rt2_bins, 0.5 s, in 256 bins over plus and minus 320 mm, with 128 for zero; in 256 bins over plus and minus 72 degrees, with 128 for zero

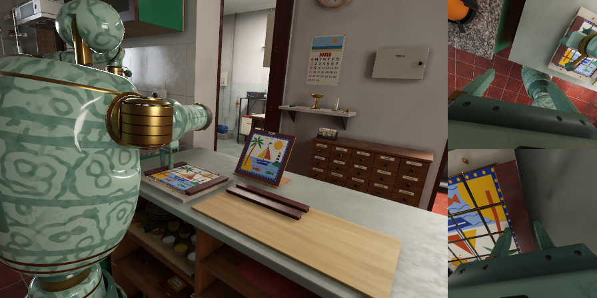R 504 113 38, 1 0 -100, 13 99 0, 47. L 400 304 294, 0 0 -100, 0 -100 0, 110. Base. Camera -279 -662 413, 82 50 -26, 53 -84 6

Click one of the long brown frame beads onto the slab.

0 129 112 144 128 128 111 146 128 128 128 128 128 128 0 128 128 128
